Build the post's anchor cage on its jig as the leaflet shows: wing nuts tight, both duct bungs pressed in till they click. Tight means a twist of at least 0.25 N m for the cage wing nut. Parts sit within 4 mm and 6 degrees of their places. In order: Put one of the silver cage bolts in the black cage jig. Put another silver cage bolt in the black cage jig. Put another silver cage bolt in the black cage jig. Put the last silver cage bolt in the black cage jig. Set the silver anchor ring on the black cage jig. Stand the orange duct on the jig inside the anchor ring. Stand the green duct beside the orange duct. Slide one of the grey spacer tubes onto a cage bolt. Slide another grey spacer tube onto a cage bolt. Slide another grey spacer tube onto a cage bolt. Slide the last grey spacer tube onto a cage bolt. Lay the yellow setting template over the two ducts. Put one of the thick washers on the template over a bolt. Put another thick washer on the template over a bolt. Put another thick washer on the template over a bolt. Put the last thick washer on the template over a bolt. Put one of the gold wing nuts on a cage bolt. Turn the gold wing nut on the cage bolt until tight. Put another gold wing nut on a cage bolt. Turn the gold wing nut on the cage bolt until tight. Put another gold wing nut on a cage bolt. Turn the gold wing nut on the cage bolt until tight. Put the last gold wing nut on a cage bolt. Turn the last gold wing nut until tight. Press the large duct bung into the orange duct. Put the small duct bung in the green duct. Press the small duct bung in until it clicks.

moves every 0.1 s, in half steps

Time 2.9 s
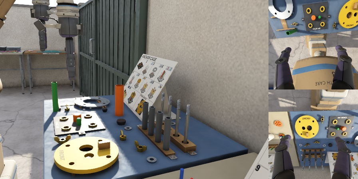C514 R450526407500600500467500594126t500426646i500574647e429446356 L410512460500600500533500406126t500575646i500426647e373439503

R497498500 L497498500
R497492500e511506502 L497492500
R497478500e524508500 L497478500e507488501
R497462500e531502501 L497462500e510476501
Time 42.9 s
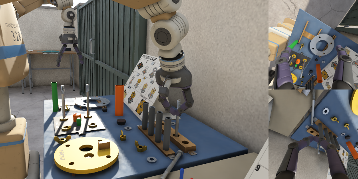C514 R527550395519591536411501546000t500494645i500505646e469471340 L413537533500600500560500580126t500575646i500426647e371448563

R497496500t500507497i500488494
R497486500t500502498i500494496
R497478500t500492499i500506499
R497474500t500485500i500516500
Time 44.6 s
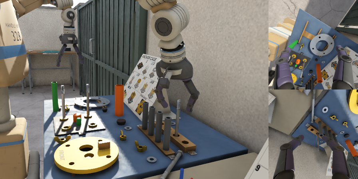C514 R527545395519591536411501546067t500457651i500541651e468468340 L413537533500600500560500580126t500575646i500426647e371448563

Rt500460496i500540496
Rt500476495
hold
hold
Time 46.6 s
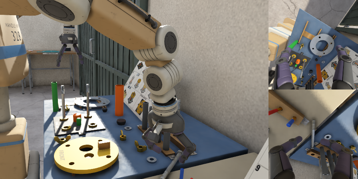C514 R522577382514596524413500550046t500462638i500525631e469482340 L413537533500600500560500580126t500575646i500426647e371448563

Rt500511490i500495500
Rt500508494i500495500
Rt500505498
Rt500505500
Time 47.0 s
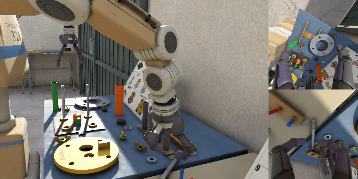C514 R522577382515596524413500550030t500473630i500520630e469482340 L413537533500600500560500580126t500575646i500426647e371448563

Rt500505500
Rt500504500i500498499
Rt500501500i500500501
Rt500503499i500494498
Rt500510495i500484491
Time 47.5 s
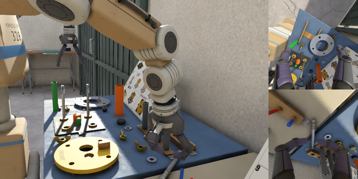C514 R522577382515596524413500550023t500478630i500518630e469482340 L413537533500600500560500580126t500575646i500426647e371448563

Rt500503500i500501500
hold
hold
R497512500
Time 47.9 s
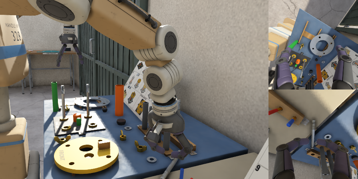C514 R522577382515596524413500550019t500481629i500517630e469482340 L413537533500600500560500580126t500575646i500426647e371448563

R499534501501500501500
R499550501
R499556499500500500500e507528525
R497546500
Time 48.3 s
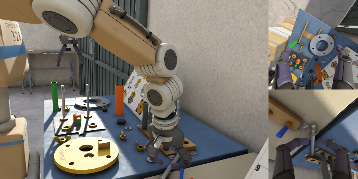C514 R522587382513596525413499550021t500481630i500518630e471487343 L413537533500600500560500580126t500575646i500426647e371449563

R497528500
R497514500
hold
R497498500
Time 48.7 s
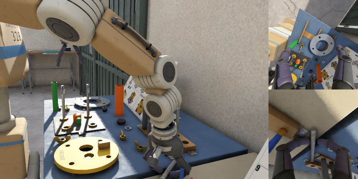C514 R522592382514596525413500550021t500481630i500518630e471490345 L413537533500600500560500580126t500575646i500426647e371449563

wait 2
R497498500t500501500i500498500
Rt500504500i500495500
R497498500
Rt500504500i500495500
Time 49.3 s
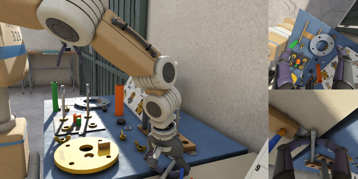C514 R522592382514596525413500550014t500484630i500515630e471490345 L413537533500600500560500580126t500575646i500426647e371449563

Rt500503500i500495500
Rt500503500
Rt500503500i500495500
Rt500500499i500498499
R499490499t500502498i500494496
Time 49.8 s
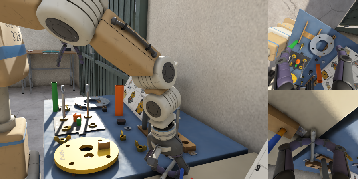C514 R522592382514596525413500550008t500486630i500511631e471490345 L413537533500600500560500580126t500575646i500426647e371449563

R499480499t500505496i500490493
R499472501t500506496i500490494
R497468503t500506497i500492496
R500464506t500504499i500495499
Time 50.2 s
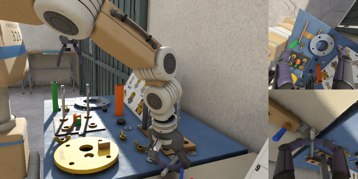C514 R522587382514596525413500550006t500487629i500510629e471487344 L413537533500600500560500580126t500575646i500426647e371449563

R502462507t500505498i500494497
R504458511i500492496
R505458515t500506497i500491495
R507460517t500506496i500490494
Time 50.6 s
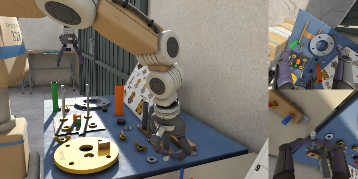C514 R523579385514596525413500550005t500487630i500510630e471483343 L413537533500600500560500580126t500575646i500426647e371449563

R508460518t500507496i500489494
R507466519t500508495i500488493
R507470519
R505478512
